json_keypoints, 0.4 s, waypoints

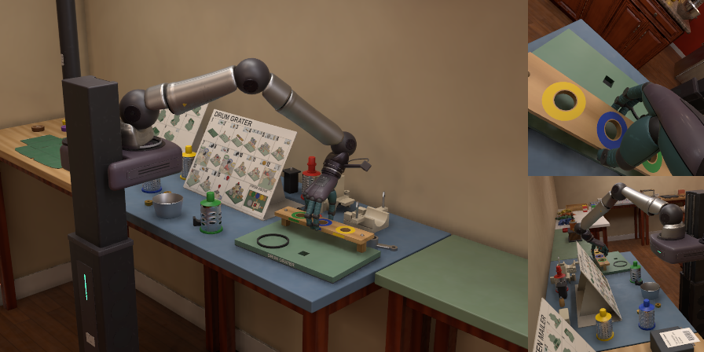R 375 -434 952, 0 0 -100, -100 -6 0, 58, tips 15 7 124, 23 80 125, 6 80 125, -10 43 56, -22 42 51. Base. Camera -1103 -1706 1759, 66 68 -32, 72 -70 0
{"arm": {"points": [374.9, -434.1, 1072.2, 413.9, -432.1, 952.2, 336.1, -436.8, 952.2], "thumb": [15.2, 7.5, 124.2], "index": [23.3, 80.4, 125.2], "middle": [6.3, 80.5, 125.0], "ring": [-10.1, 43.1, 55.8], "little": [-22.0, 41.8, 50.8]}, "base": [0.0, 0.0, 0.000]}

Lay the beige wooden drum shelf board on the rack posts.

{"arm": {"points": [374.6, -433.7, 1070.8, 420.0, -431.1, 950.8, 329.4, -436.7, 950.8], "thumb": [15.4, -0.4, 124.4], "index": [23.6, 89.7, 125.4], "middle": [6.4, 89.7, 125.1], "ring": [-10.4, 42.5, 56.1], "little": [-21.3, 41.0, 51.5]}, "base": [0.2, -0.7, 0.000]}
